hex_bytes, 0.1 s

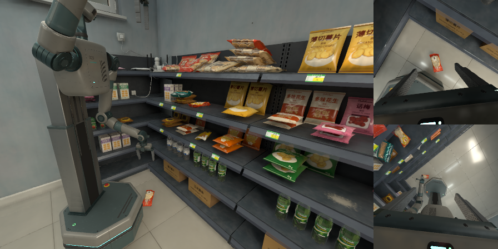R -254 -268 1046, 0 100 0, -7 0 -100, 128. L -364 755 1312, 3 97 24, 99 0 -15, 124. Camera 1249, 0 30 95, 100 -1 0

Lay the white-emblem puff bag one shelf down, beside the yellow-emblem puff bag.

7F98008738008008000007E780387380080080007F
